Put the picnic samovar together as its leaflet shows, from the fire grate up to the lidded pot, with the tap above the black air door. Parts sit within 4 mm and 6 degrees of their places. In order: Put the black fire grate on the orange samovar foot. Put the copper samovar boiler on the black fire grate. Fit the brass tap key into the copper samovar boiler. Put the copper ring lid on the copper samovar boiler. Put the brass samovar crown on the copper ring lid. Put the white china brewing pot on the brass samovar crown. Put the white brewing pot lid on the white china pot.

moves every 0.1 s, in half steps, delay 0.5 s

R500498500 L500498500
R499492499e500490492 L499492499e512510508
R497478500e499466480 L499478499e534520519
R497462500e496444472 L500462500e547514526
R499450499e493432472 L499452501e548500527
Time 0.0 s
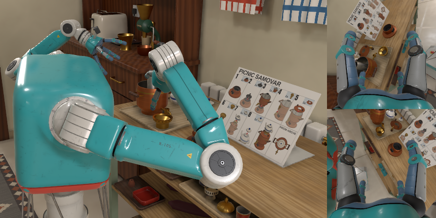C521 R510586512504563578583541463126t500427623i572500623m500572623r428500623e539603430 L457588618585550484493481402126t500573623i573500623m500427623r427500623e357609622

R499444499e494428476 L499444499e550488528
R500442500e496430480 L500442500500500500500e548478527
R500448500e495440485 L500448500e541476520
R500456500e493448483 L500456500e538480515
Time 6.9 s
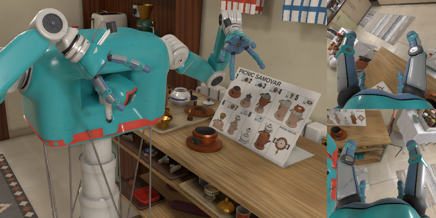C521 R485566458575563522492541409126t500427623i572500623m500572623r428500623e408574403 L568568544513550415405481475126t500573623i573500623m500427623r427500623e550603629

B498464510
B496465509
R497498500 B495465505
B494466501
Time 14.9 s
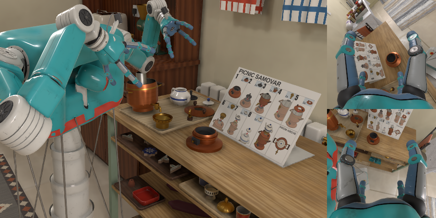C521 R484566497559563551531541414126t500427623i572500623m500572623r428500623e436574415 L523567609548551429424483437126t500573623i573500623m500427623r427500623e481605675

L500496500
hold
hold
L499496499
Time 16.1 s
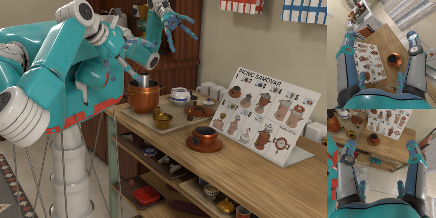C521 R484561498559563551531541414126t500427623i572500623m500572623r428500623e435567414 L524559609548551428424483437126t500573623i573500623m500427623r427500623e489599673

hold
hold
hold
hold
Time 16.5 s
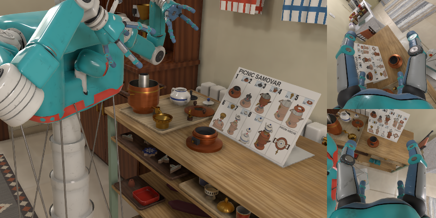C521 R484552498559563551531541414126t500427623i572500623m500572623r428500623e433558413 L524551609548551428424482437126t500573623i573500623m500427623r427500623e494593669

Le491498508
Le467490524
Le448482537
L496498502e438476539
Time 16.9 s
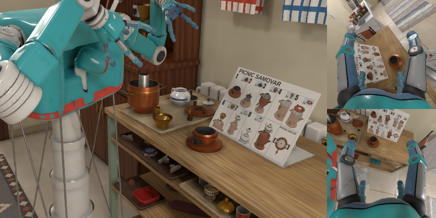C521 R484553498559563551531541414126t500427623i572500623m500572623r428500623e433557413 L524551609548551428424482437126t500573623i573500623m500427623r427500623e495593668

Le438474536
L499498501e441472533
Le442468532
Le443466527
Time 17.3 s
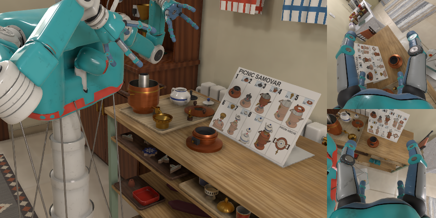C521 R484553498559563551531541414126t500427623i572500623m500572623r428500623e433557413 L524551609548551428424483437126t500573623i573500623m500427623r427500623e489591673

Le446462524
Le446460521
L499498501e449458518
Le447454517
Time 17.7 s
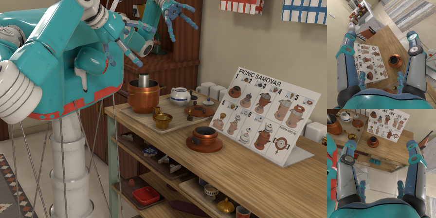C521 R484553498559563551531541414126t500427623i572500623m500572623r428500623e433557413 L524551609548551428424483437126t500573623i573500623m500427623r427500623e476584680

Le450454514
Le459458509
hold
hold
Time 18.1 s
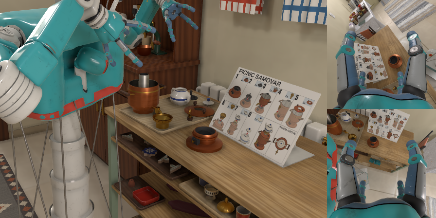C521 R484553498559563551531541414126t500427623i572500623m500572623r428500623e433557413 L524551609548551428424483437126t500573623i573500623m500427623r427500623e465575685

hold
hold
hold
B497500505
